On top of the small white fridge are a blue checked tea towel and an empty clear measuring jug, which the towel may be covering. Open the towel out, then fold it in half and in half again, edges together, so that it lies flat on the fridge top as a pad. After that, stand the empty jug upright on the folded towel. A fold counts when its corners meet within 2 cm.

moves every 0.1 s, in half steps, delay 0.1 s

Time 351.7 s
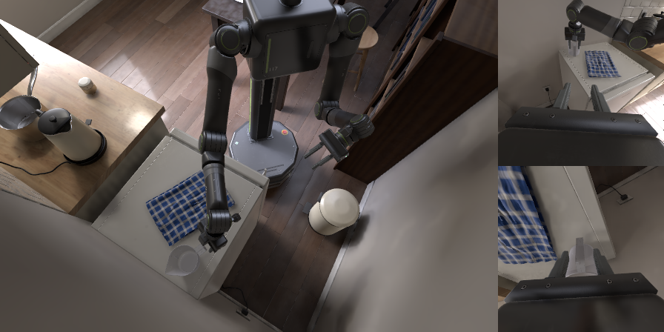C567 R464753278472594480560501420047e472705363 L558712346421543456451500587039e592737424

R489526492
R494512499
R499500504498498500497
R501496506500498500497
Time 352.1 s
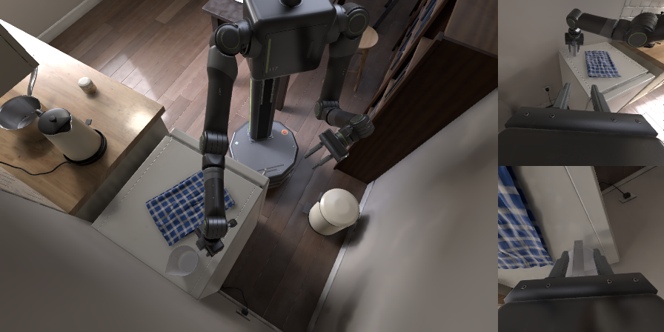C567 R462758276472594480561501420047e473703362 L558712346421543456451500587039e592737424

R501496506500500500500
R501496504
R501498504500500500495
hold
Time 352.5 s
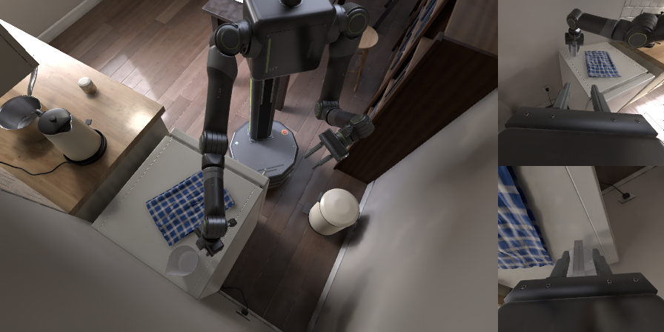C567 R462758276473594479561500421044e473703362 L558712346421543456451500587039e592737424

R501496504500500500495
hold
R501496504500500500495
hold
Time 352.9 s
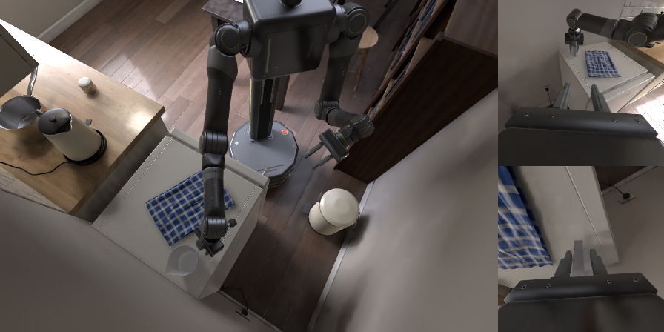C567 R462758276473594480561501421029e473703361 L558712346421543456451500587039e592737424

R501496506500500502495
hold
R501496504498500500495
R501496504
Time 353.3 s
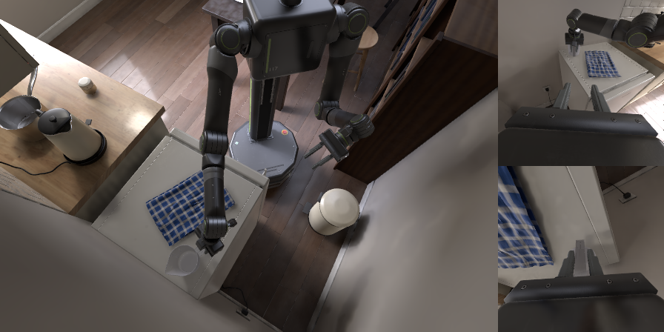C567 R462758276472594479561501421019e473703362 L558712346421543456451500587039e592737424

R501496504500500500495
hold
R501496506500500500495
R501498506500500500504
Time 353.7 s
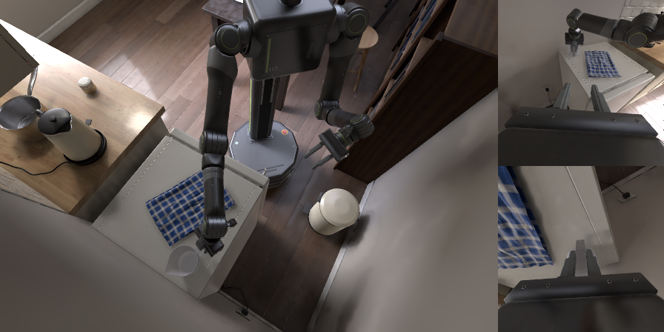C567 R462758276472594479561501421019e473703362 L558712346421543456451500587039e592737424

hold
hold
R501476508
R500454516
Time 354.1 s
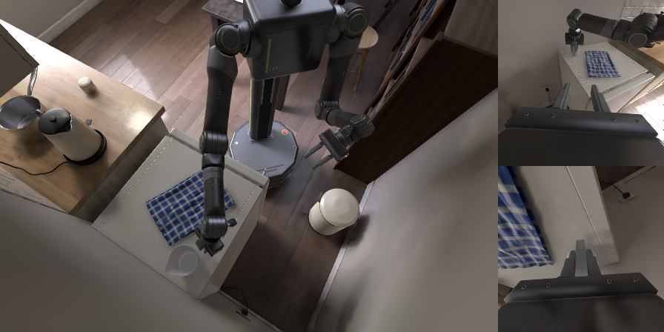C567 R462758277472594479561501421019e473703362 L558712346421543456451500587039e592737424

R495436534500496500500
R489434555500492500500
R484456576500484500500
R481484594500476500500
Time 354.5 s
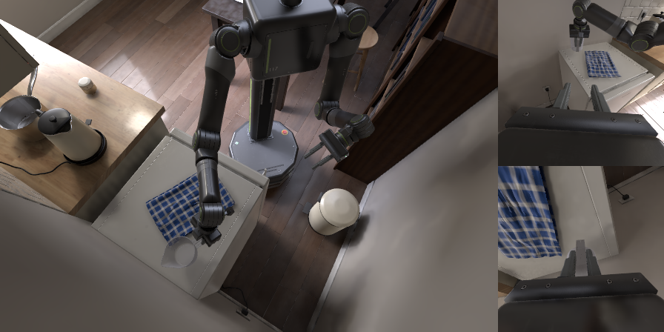C567 R459745288474594477567500425019e461712370 L558711346421543456451500587039e592737424

R480496602500474500500
R480498602502474500500
R480498600502474500500
R480498600500474500500
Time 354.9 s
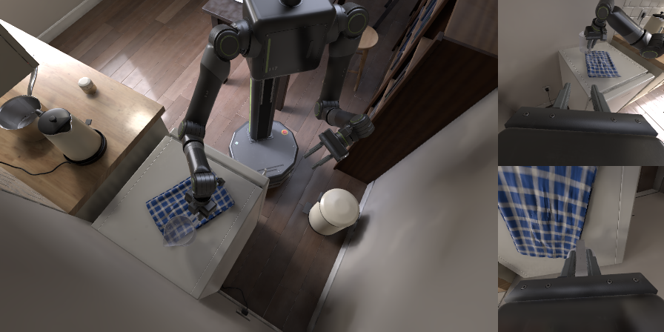C567 R455744307478594473579500438019e448720384 L557711346421543456451500587039e592737424

R480498602500474500500
R480500600502474500500
R483500597502474500500
R484502589500478500500
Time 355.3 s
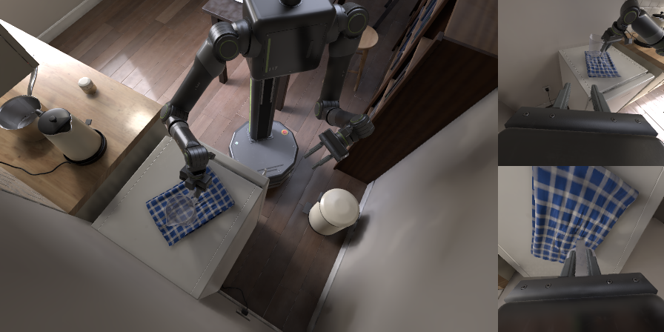C567 R450745331484594469591501458019e424717408 L557711346421543456451500587039e592737424

R487516569500484498500
R493528545500492498500
R496532528
R497530520
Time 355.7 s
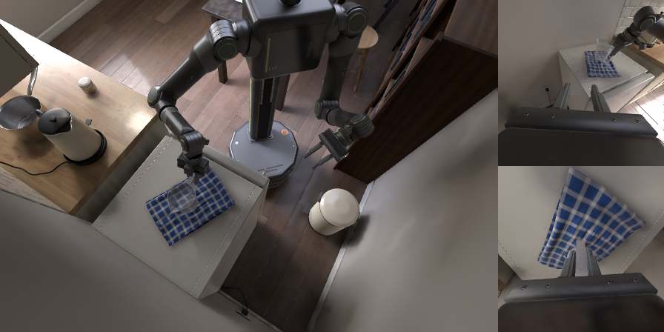C567 R448750342488594468593500464019e416714420 L558711346421543456451500587039e592737424

R498516512
R501504506
hold
hold
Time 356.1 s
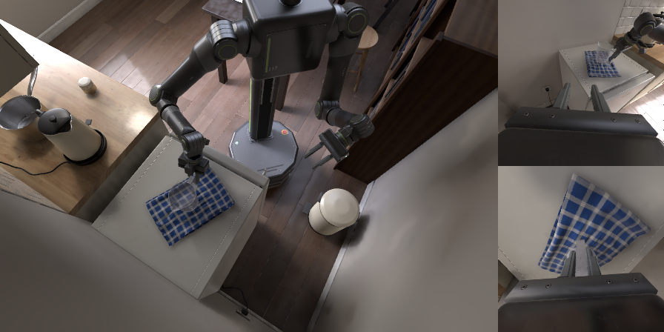C567 R448753343488594468593500464019e417715422 L558712346421543456451500587039e592736424

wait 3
R502496500
hold
hold
R500498502
hold
R502500502
R502506502
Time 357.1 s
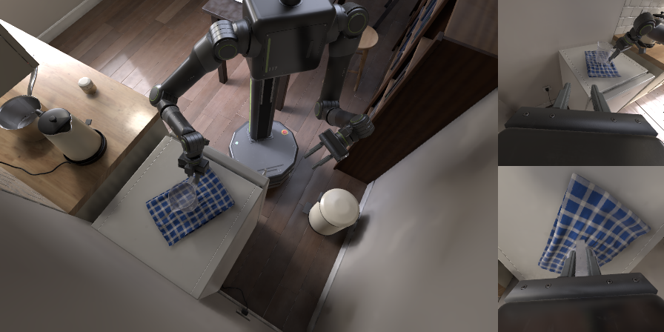C567 R448753343488594468593500464019e417715421 L558712346421543456451500587039e592737424

R502510502
R501510504
R501510504
R502510502
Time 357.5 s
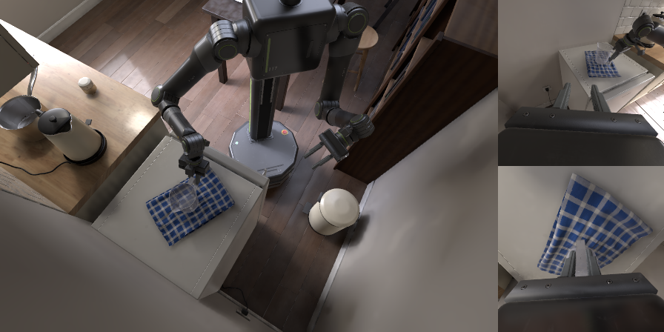C567 R448755343488594468593500464019e418718423 L558712346421543456451500587039e592737424

R502508502
hold
hold
hold
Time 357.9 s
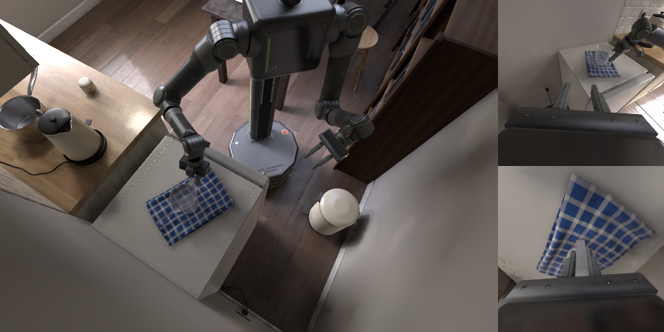C567 R448757343488594468593500464019e419719423 L558712346421543456451500587039e592737424

R500498502500498502526
hold
R502498502500500500500
hold
R502496502
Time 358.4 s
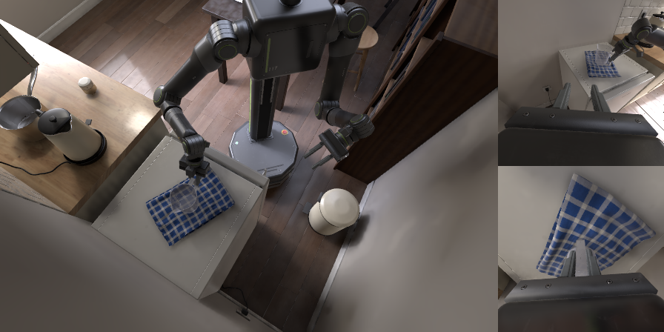C567 R448757343487594468594501465023e419719423 L558712346421543456451500587039e592737424

hold
hold
hold
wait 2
R503488509
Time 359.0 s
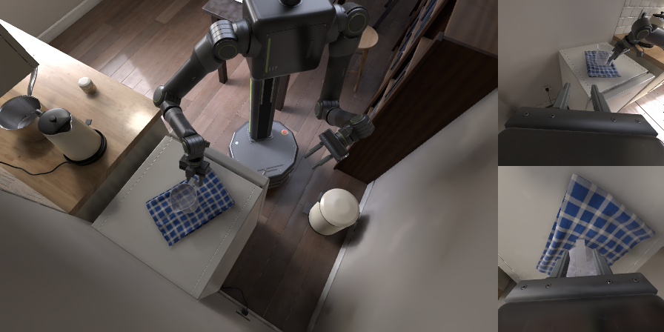C567 R448757343487594468594501465045e419719423 L558712346421543456451500587039e592737424

R507470517
R512446528
R517424535
R519408531502498498507
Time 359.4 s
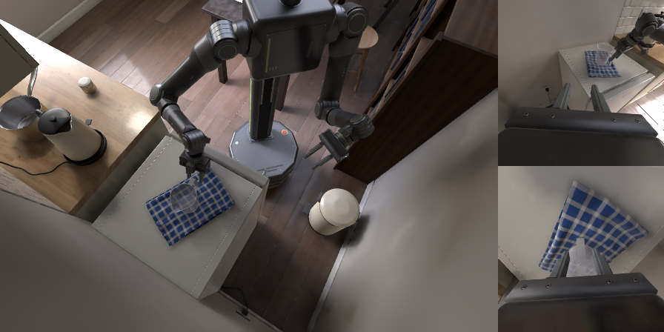C567 R450748347487594468594501465045e413711422 L557712346421543456451500587039e592737424

R519400519507496497500
R519398509510496498513
R520400503511496496500
R518416501509496495500
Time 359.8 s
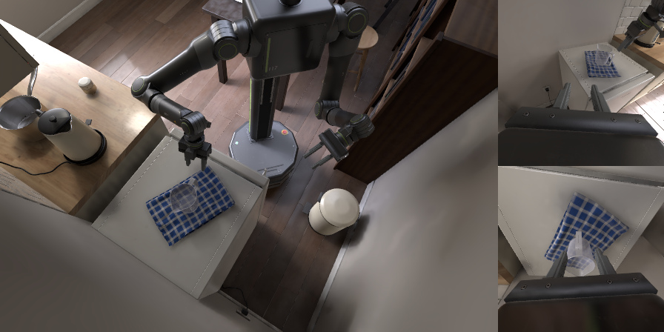C567 R454727350490596473595501467058e406690411 L557712346421543456451500587039e592737424

R512440502507496497500
R508464503504498499500
R504484503
R502496502500500500503
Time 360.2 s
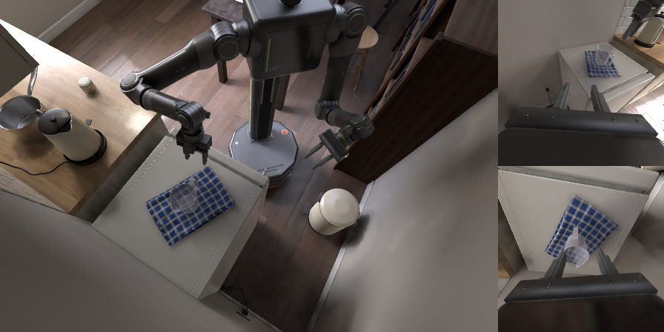C567 R456716350492597477595501469058e405683406 L558711346421543456451500587039e592737424

hold
hold
hold
hold
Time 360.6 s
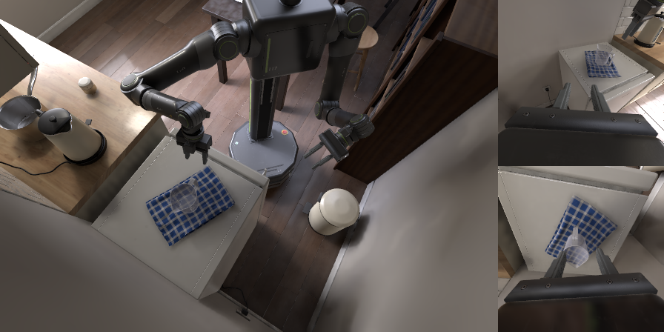C567 R456716350492597477595501469061e405684406 L557712346421543456451500587039e592737424

hold
hold
hold
hold
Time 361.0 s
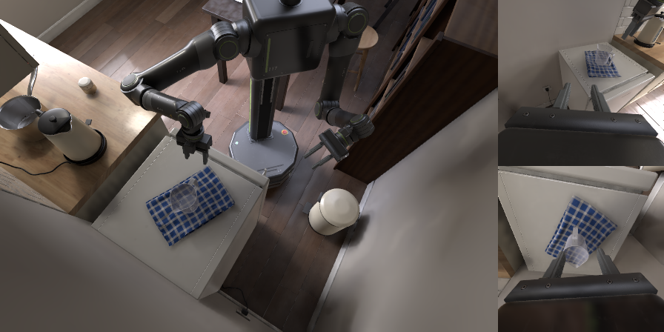C567 R456716350492597477595501469061e405684406 L558712346421543456451500587039e592737424

hold
hold
hold
hold
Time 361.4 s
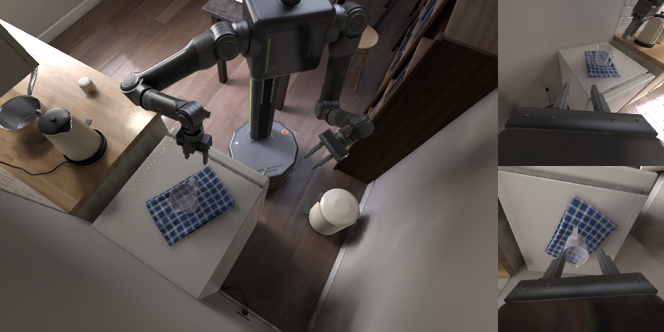C567 R456716350492597477595501469061e405684406 L558712346421543456451500587039e592737424

done
